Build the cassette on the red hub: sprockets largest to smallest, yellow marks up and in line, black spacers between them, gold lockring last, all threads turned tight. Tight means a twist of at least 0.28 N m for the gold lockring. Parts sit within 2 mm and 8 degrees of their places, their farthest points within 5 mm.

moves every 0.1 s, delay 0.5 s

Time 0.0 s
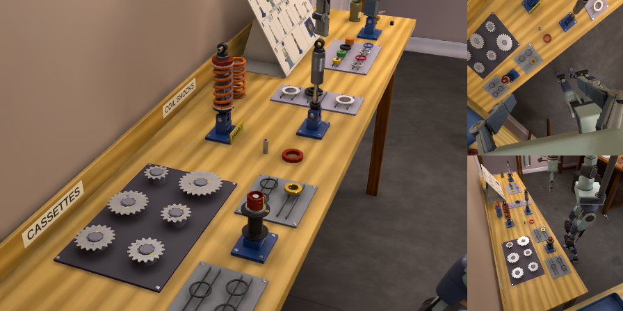C531 R554602536500600500572500570138e639511530

hold
B500501501
B501504503
B501508506
B502512509
B503516512
B503520514
B503523517
B504525519
B505528522
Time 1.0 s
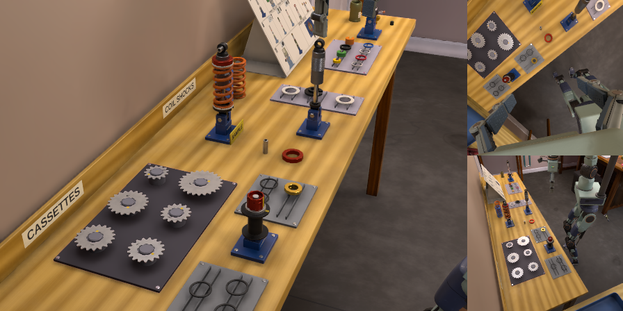C531 R553602535500600500571500570138e638511529

B505531524
B505533525
B505535526
B505536527
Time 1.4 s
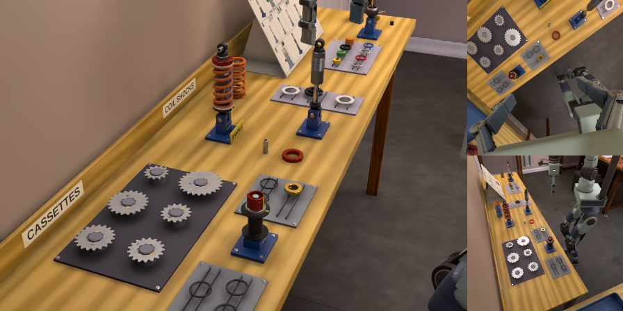C531 R545602525500600500568500573138e630511523

B505537528
B505538528
B506538528
B506537528
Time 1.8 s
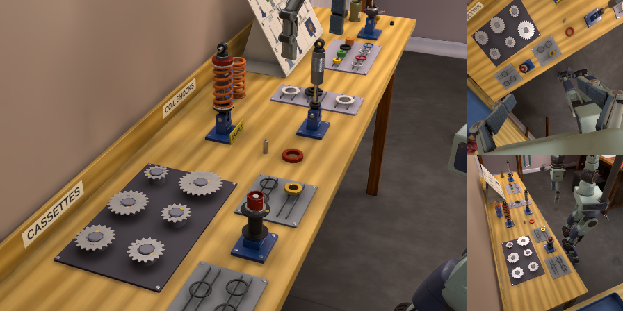C531 R534602508500600500562500578138e619511513

B505537528
B505536527
B505534526
B505532525
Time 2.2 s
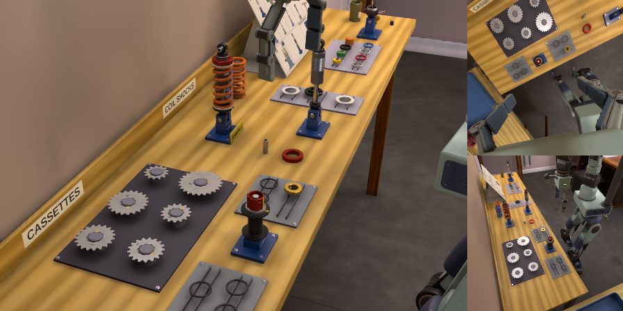C531 R523602488500600500555500583138e607511499

B504530523
B504528521
B504525519
B504521516
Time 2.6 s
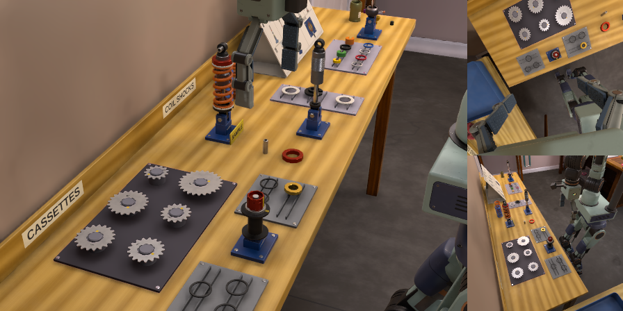C531 R513602466500600500548500588138e596511485

B503518513
B502515511
B501510508
B501506505
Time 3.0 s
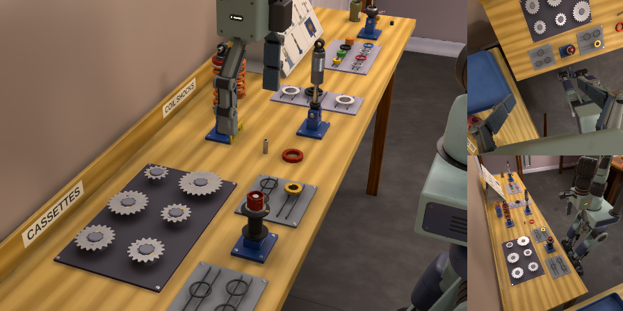C531 R506602447500600500542500591138e588511472

hold
hold
hold
hold
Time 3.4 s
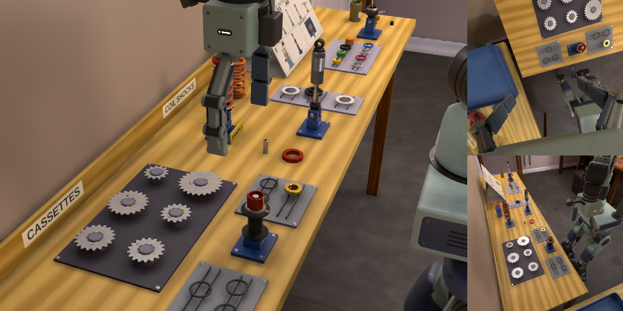C531 R503602436500600500538500593138e584511464

hold
R499504506500500500470
R498509513500499500500
R496516524500496500500
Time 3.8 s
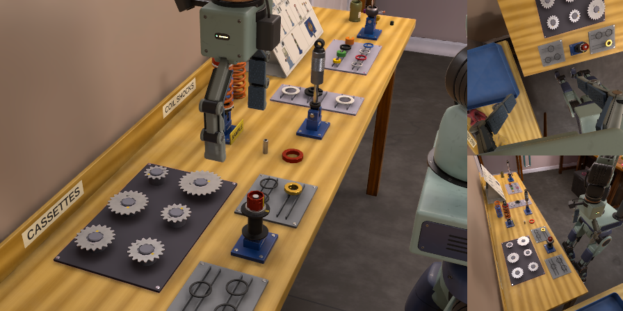C531 R502602434500600500537500593138e583511462

R494523534500493500500
R492528541500490500500
R492530544500488500500
R493531546501488500500
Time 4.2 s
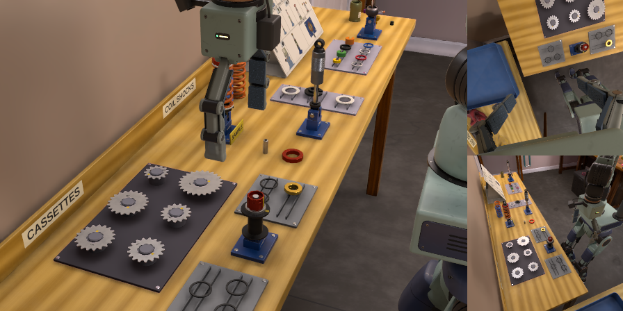C531 R502603434500600500537500593138e583511463

R493531546501488500500
R492531545500487500500
R492530545500487501500
R492530545501488501500
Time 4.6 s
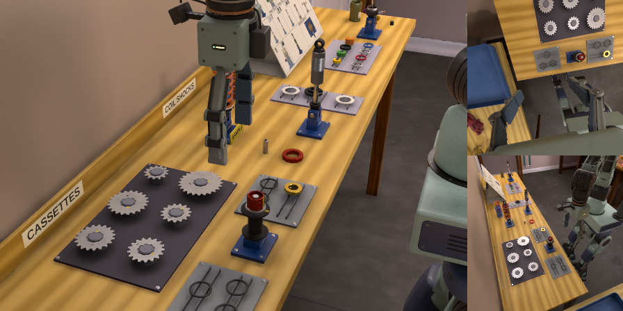C531 R500611446500600499530500595108e580512464

R492530545501488501500
R491530545501487500500
R492531545501487500500
R492531545501487501500
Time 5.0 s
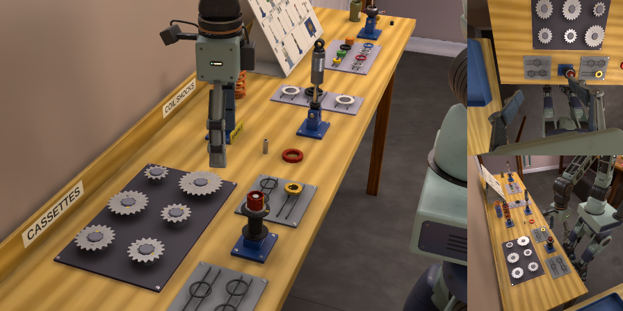C531 R496626468501600499509501600108e572514467

R492530545501487501500
R492530545501488500500
R492531546501488500500
R492531545500487501500
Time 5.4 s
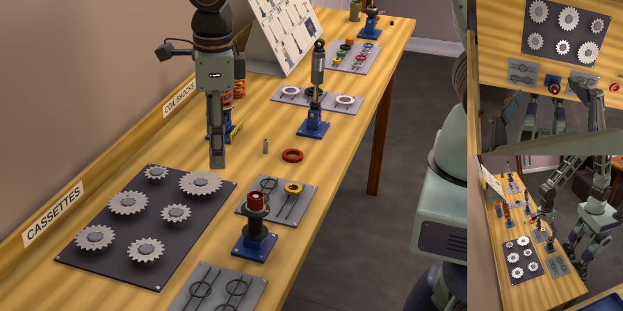C531 R492640488501600499489501599108e561518473

R492530545500487501500
R493531544501488500500
R493533541501488500500
R494536532501490501500
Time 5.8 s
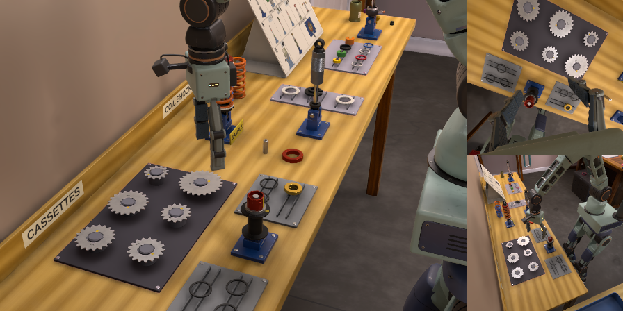C531 R488653508501600500470500596108e550526484

R496536522501492501500
R497530511
R499522503
R500512500500500501500
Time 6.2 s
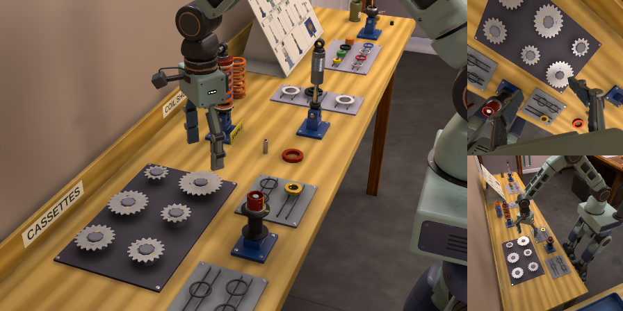C531 R484667528501600499452501588108e541538498

hold
R500500500
hold
R500500500
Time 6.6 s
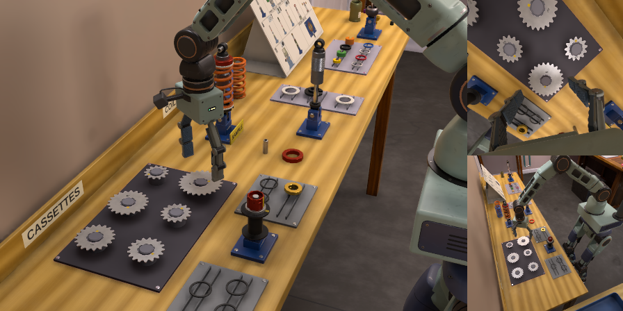C531 R482682538501600500442501582108e535550507

hold
hold
R498507499
R496514498
